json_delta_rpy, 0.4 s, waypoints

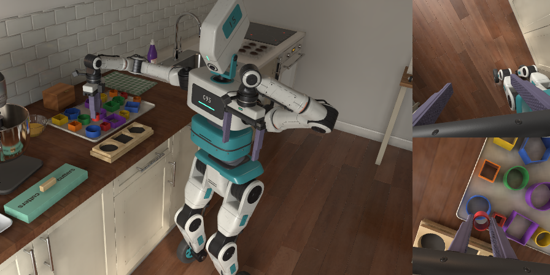R 420 -466 111, 0 -1 -100, -82 -58 0, 35. L 320 360 311, 0 0 -100, 0 -100 0, 128. Base. Camera 1234 1130 1017, -61 -62 -50, -74 66 8

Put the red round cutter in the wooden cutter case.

{"right": {"position": {"x": 30.8, "y": 147.4, "z": -2.1}, "rotation": {"roll": 0.4, "pitch": 0.6, "yaw": -12.7}, "grip": 0.20}, "left": {"position": {"x": 0.1, "y": 0.0, "z": 0.0}, "rotation": {"roll": -0.1, "pitch": 0.0, "yaw": 0.0}}}
